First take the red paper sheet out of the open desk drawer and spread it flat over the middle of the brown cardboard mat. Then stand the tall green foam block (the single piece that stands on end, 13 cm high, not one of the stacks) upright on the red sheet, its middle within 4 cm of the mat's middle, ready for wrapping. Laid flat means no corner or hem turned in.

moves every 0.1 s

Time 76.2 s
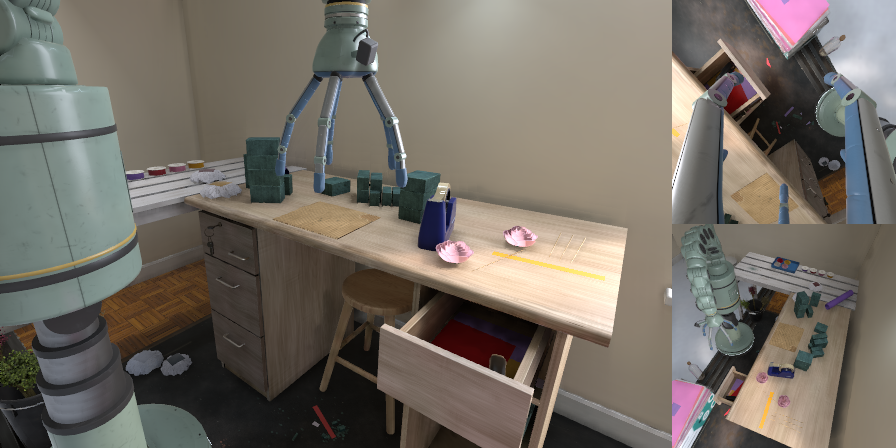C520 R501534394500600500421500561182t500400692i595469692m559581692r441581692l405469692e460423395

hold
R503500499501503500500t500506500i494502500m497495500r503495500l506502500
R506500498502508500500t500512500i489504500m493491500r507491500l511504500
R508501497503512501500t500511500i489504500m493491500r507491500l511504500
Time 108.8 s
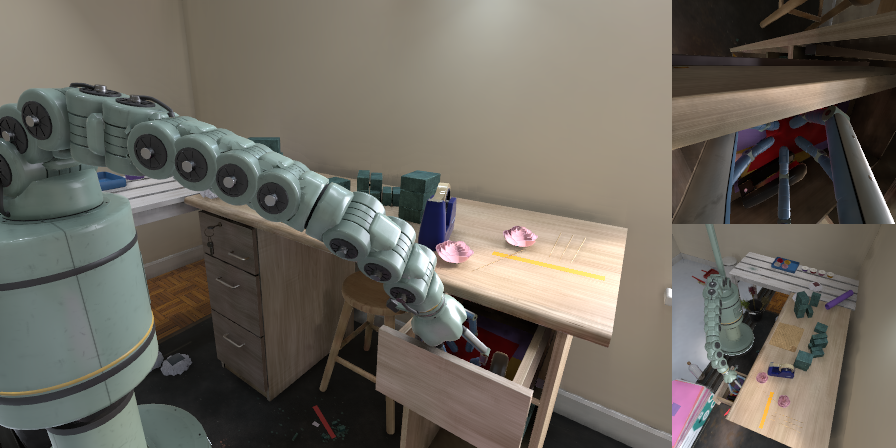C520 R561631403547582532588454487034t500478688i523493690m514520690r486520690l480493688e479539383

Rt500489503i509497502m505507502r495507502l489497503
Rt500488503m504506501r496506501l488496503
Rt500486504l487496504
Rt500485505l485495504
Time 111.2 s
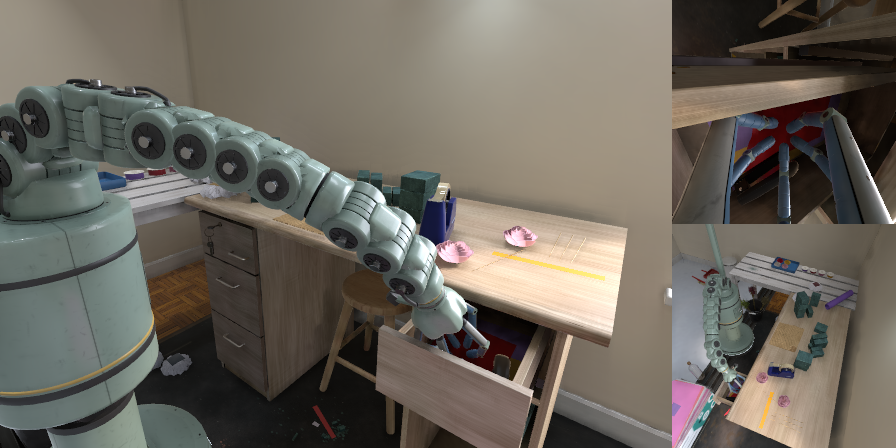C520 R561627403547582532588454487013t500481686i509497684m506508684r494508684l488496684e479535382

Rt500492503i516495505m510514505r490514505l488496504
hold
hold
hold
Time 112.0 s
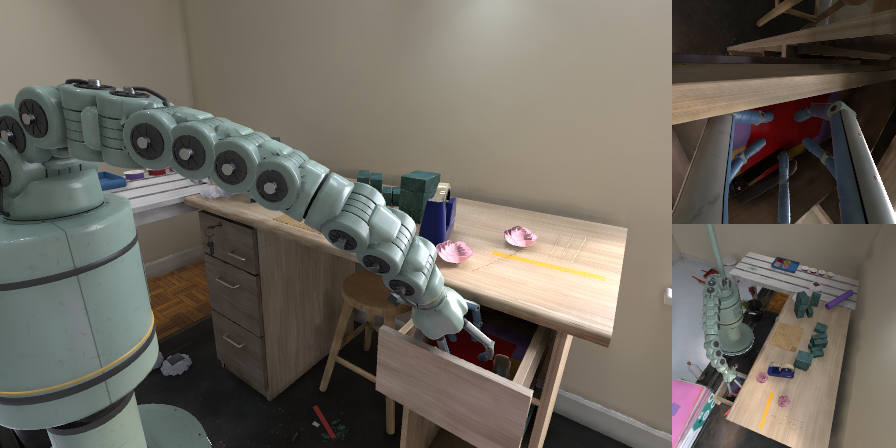C520 R562626403549581533587453487060t500463691i535489691m521529691r479529691l465489691e479535382

R501499500501500498500t500495500i505498500m503504500r497504500l495499500
R501499499501500498500t500497500i503499500m502502500l497499500
R502499499501500498500t500495500i505499500m503504500r497504500l495499500
R502498499502501498500t500498500i503499500l497499500
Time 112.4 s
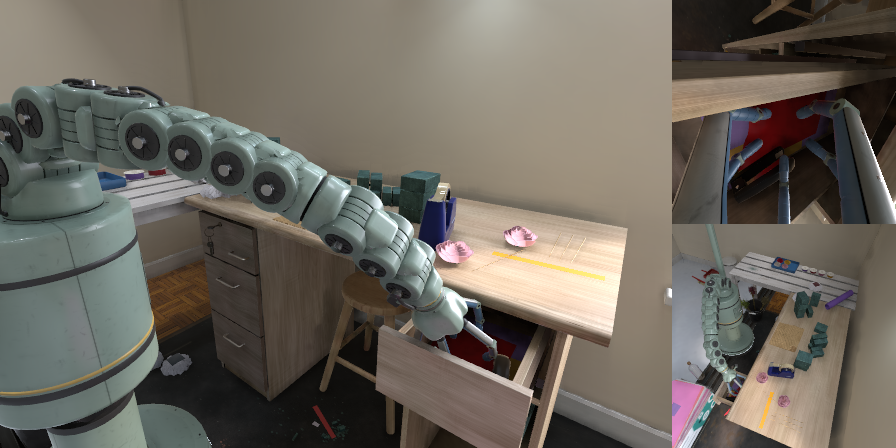C520 R562626403551579534586451486070t500458691i539487691m524533691r476533691l461487691e478535380

R502499500t500496500i505499500m503504500r497504500l495499500
R501499500501500498500i503499500r498502500l497499500
Rt500495500i505499500m503504500r497504500l495499500
R500500500m504505500
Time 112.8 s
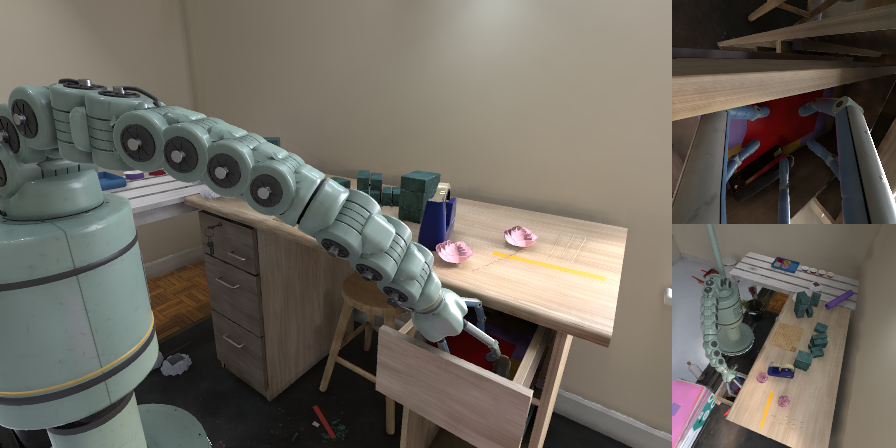C520 R563625403553577535585449485078t500454691i544486691m526535691r473537691l456486691e478536379

hold
Rt500499500m504506500
Rt500499500
R501500500m504506500
hold
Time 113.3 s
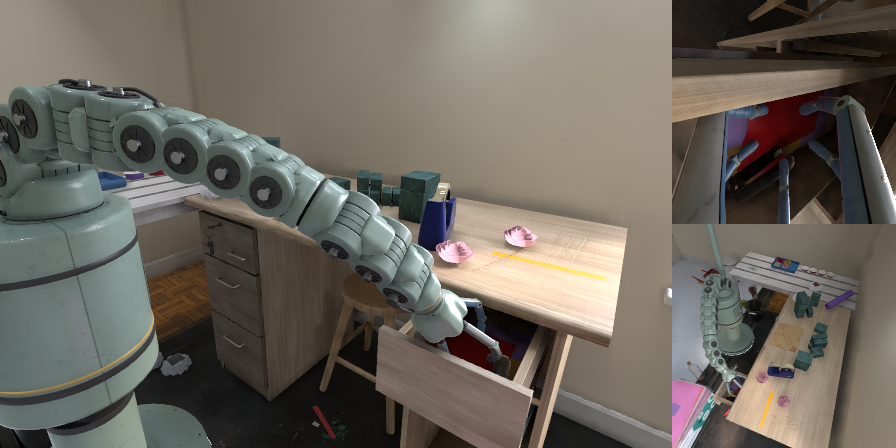C520 R563626403553577535585449485082t500452691i545485691m527537691r472538691l455485691e477536379

Rm504506500
hold
hold
R500502501
R499507500m504505500
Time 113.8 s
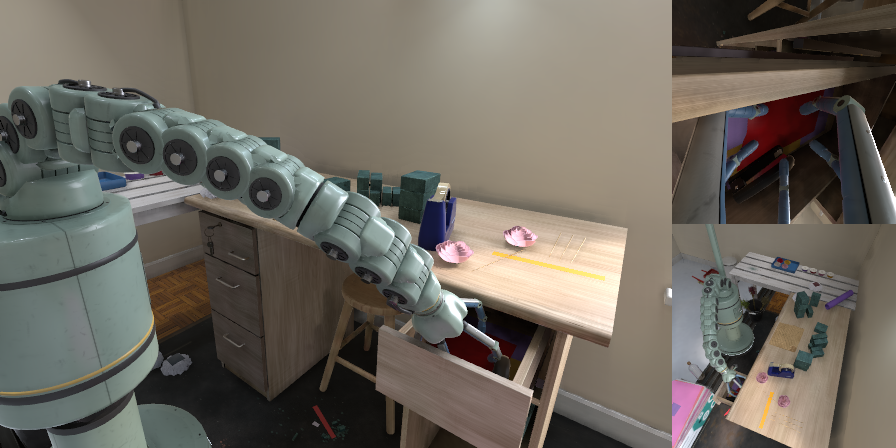C520 R563626403554577535584448485083t500452691i545485691m528539691r472538691l455485691e477537379

R498512500
R498515500
R498515500t500496501l497499501
R499513500t500493502m499498500
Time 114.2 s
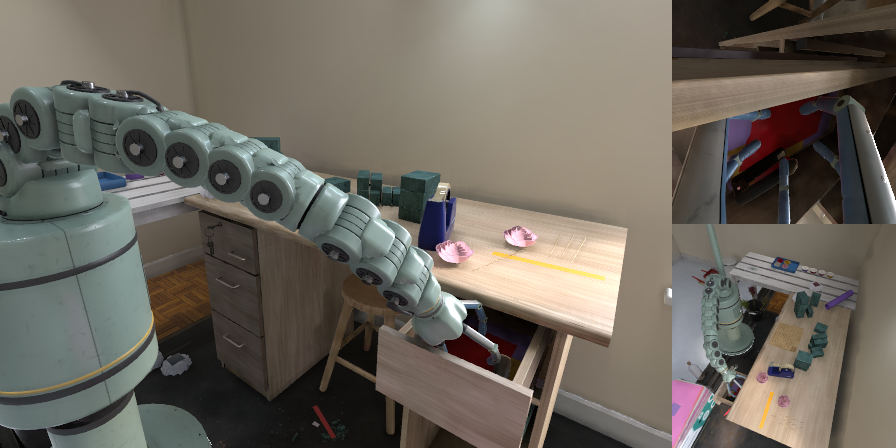C520 R563627403553578534585449485082t500458690i545485691m531543691r472538691l459487690e478538379

R499512500t500491502m497496500l492498502
Rt500489503l491497503
Rt500488503l490497503
Rt500486503l489496503
Rt500485503l488496503
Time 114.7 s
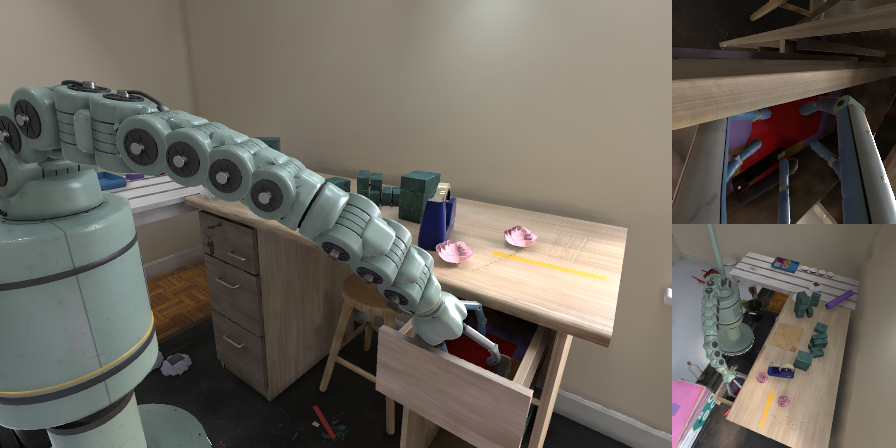C520 R563627403552578534585450485079t500458691i545485691m529540691r472538691l460487691e478538380

Rt500484503l487496503
Rt500483502l485495502
Rt500481502l484495502
Rt500480502l483495502
R499514500t500482502i498501500m498498500r501499500l485495502
R499515501t500481502l484495502
R498516501t500491502r501498500l493498502
Rt500499501i497501500m498497500r502497500l501500501
R498517501t500507499i487504498m492489498r508489498l512504498
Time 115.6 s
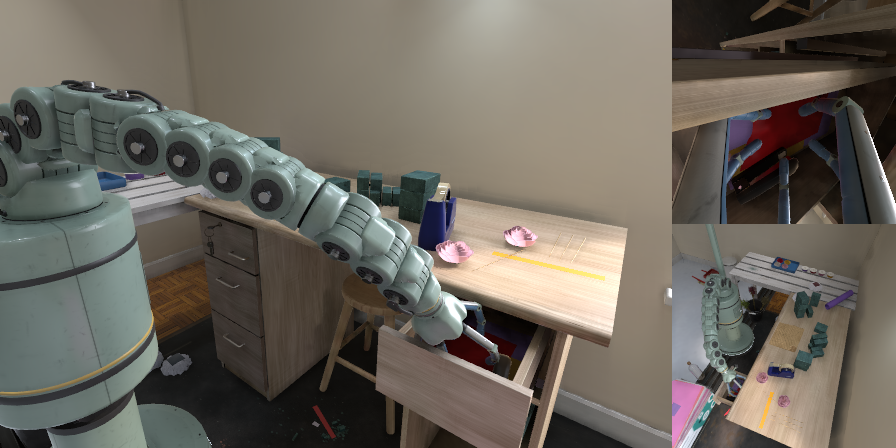C520 R562628403552578534585450485073t500461690i542486691m526536692r474536691l462488691e478538380

R499517502t500516497i475508494m484478494r515479494l524508494
R500515501t500522495i466511490m479471490r521471490l532510490
R500511500t500514498i479507494m487482494r513482494l521507494
Rt500507499i493502499m496494499r504494499l508503499
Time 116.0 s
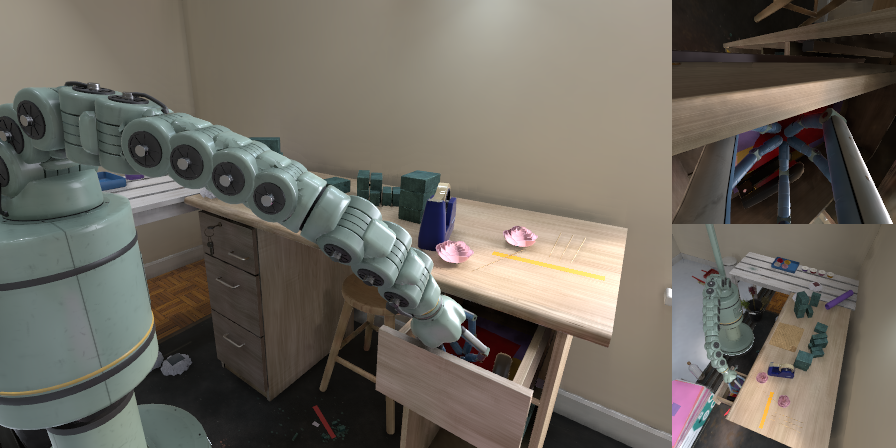C520 R562630403551580533586451486012t500484685i510497683m506508683r494509683l493498682e478539381

R500509501t500496503i507498504m504506504r496506504l493498505
R500509502t500487504i517495506m510514506r490514506l482494507
Rt500482505i521493507m513518507r487518507l476492507
Rt500486503i517495504m510514504l479493504
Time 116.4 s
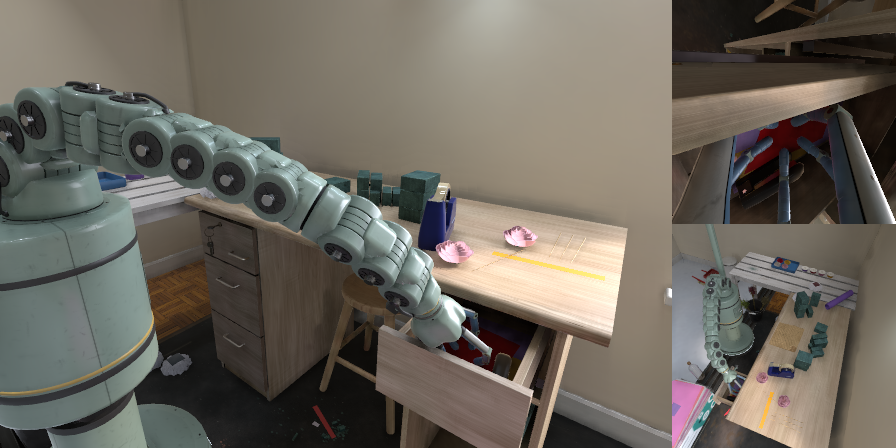C520 R562630403551579533586451486045t500475689i529491690m518525691r482525691l476492689e478539381

Rt500486504i509497502l486495503
Rt500485503l485495502
Rt500483504r499501500l484495503
Rt500482504l483495503
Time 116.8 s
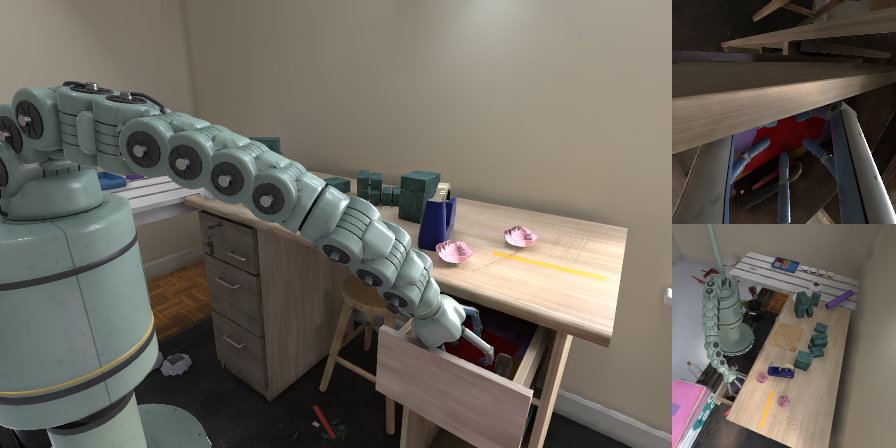C520 R562629403552579533585450486053t500472689i534489691m521529691r479529692l473491689e478539381

Rt500481504l482494504
Rt500479504l481494504
Rt500478505l480494504
Rt500477505l480493504
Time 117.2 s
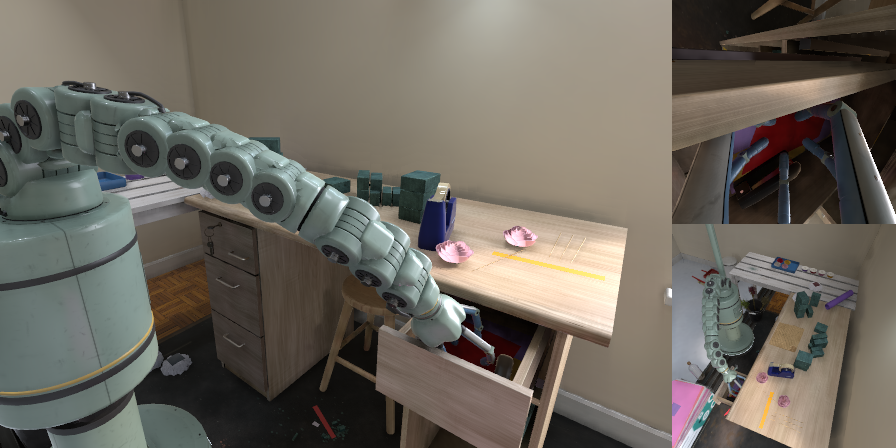C520 R563629403553578533585449485055t500470690i534489691m521529691r479529692l471490690e478539380

Rt500476505l479493504
Rt500476504l479493504
Rt500475504l478493504
R497512502t500473504i502499500m501502500r499502500l475492504
R497509502t500472504l474492504
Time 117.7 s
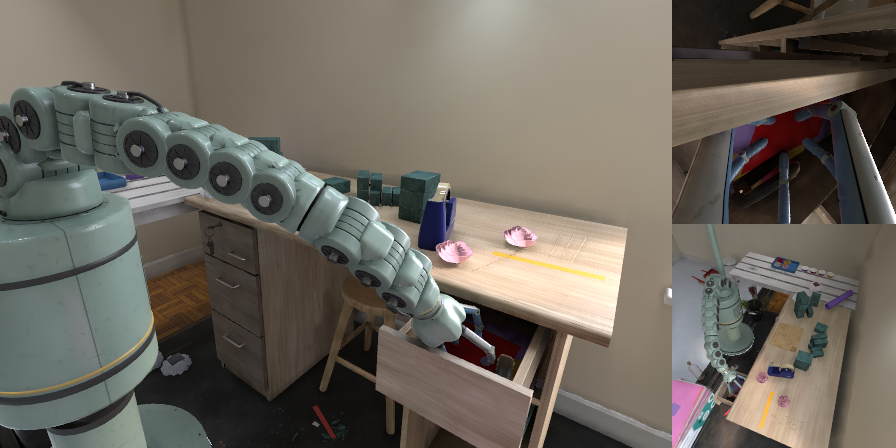C520 R563629403553578534584449485057t500468690i535489691m521529691r478530692l469490691e478539380

R497506502t500472503l474491503
R497504502l475492503
R498504501l478493502
R498504500t500489502i499500500m499499500r501498500l491497501
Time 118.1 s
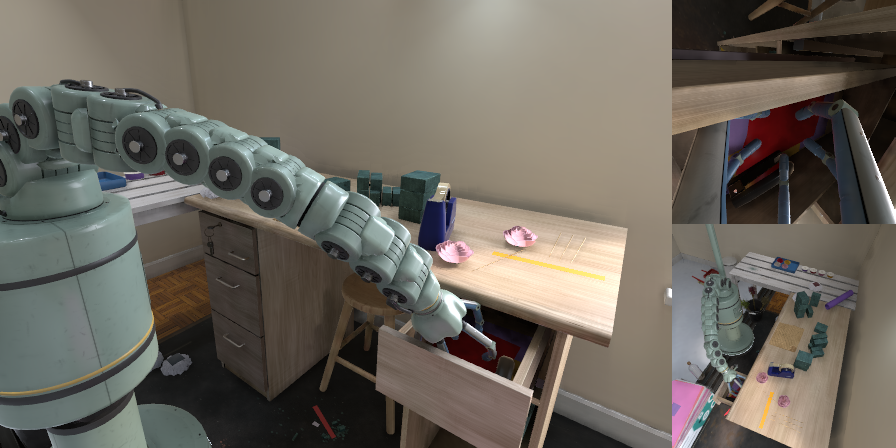C520 R563626404553577534584449485068t500455692i536488691m522531691r478531692l458486693e478537380

R497505500t500503500i496501500m498497500r503496499l505502499
R497505500t500506499i496501499m498497499l509503498
Rt500506499l509503498
Rt500504500i498501500m499498500r501498500l507502499
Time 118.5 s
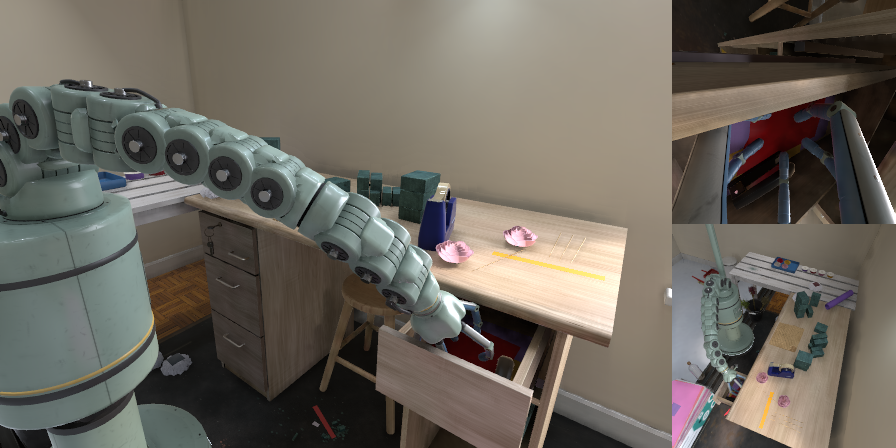C520 R562627404553578535585449485059t500460691i532490691m520528690r480527691l465488691e477537380

Ri504499501m502503501r497504501l499500501
Rl498499501
Rl497499500
Rr499501500
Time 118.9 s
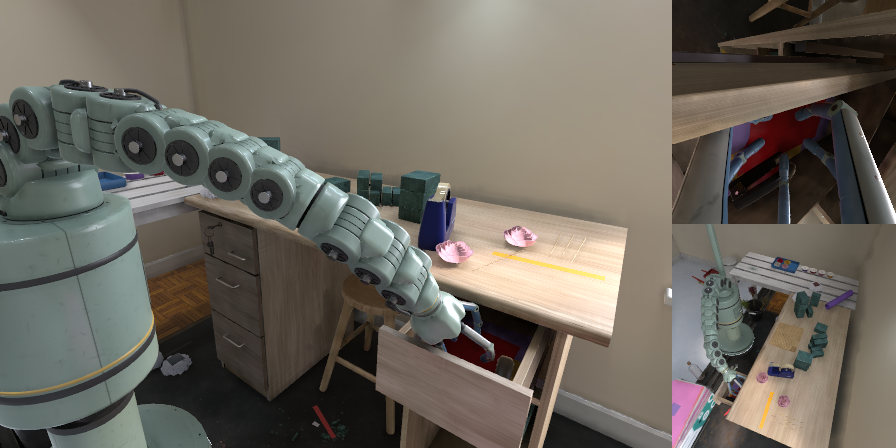C520 R562627404553578535585449485063t500462691i536488691m522530691r478531692l464488692e477537379

R499501499
R498501497
R497500496
R496500495t500499500
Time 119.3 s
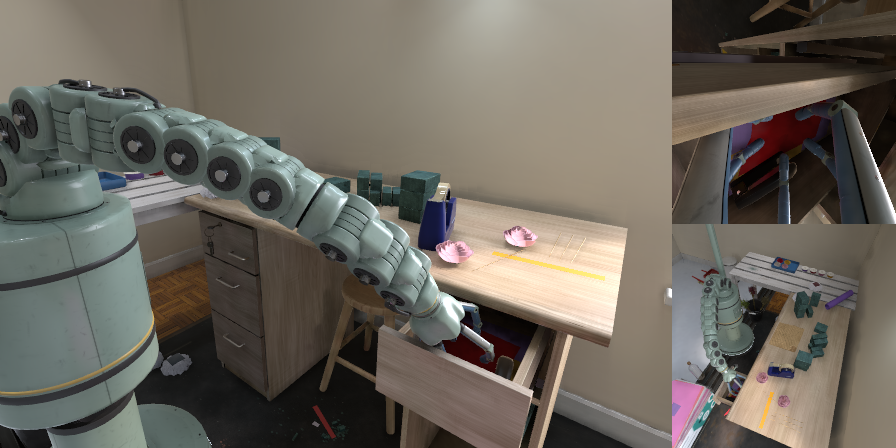C520 R562628403553578535585449485063t500463691i536488691m522530691r478531692l464488691e477537379

R495500493
R495500493
R495500494
R496500494
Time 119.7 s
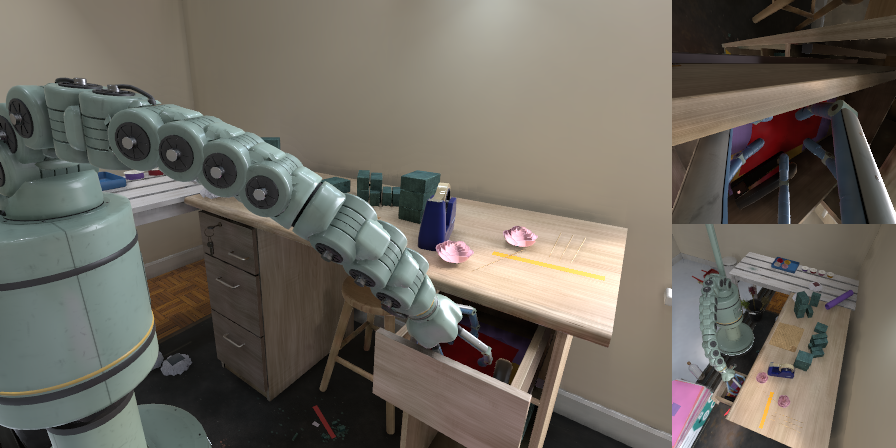C520 R560628401552578534585450485063t500463691i536488691m522530691r478531692l464488691e476536377

R496500494
R496500493
R496500493t500498501l499500501
R496500493
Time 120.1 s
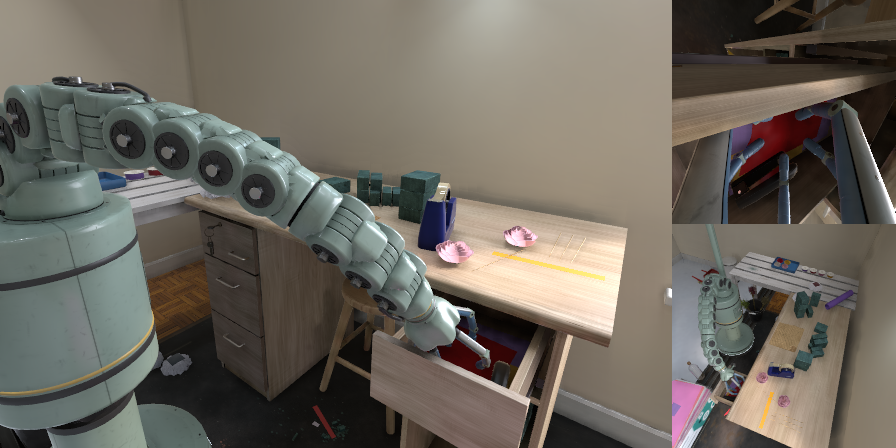C520 R559628399552578534585450485062t500463691i536488691m522530691r478531692l464488691e476535376

R496500493
R496500493t500497500
R496500493
R496500493
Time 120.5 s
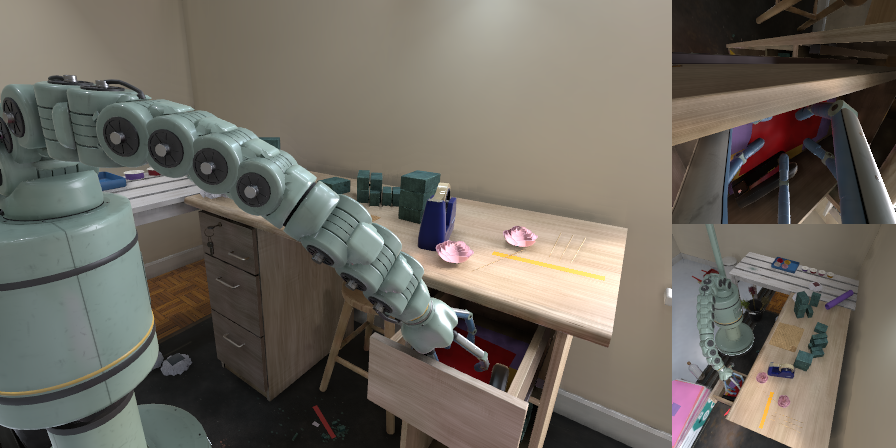C520 R557628397552578534585449485063t500462691i536488691m522530691r478531692l464488692e475534374

R495500493
R495501493t500498501
R495501492l499500499
R495501492t500499501
